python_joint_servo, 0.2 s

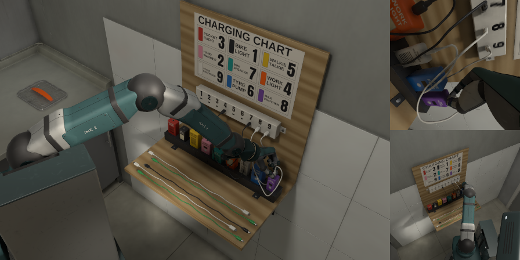R joints 104 62 80 -12 -44, -131 -702 969, -49 -24 -84, 33 -94 7, 0, tips 16 36 124, 16 56 125, 7 45 62. Torso joints 784. Base. Camera -767 -11 1989, 64 -37 -67, -51 -86 0
arm.servo_j([1.820, 1.074, 1.391, -0.217, -0.760])
arm.gripper.move(0.000)
arm.move_thumb(0.016, 0.036, 0.124)
arm.move_index(0.016, 0.056, 0.125)
arm.move_middle(0.007, 0.045, 0.062)
torso.move(0.784)
base.move(0.000, 0.000, 0.000)

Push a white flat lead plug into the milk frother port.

arm.servo_j([1.820, 1.076, 1.389, -0.219, -0.759])
arm.move_thumb(0.016, 0.035, 0.124)
arm.move_index(0.016, 0.057, 0.125)
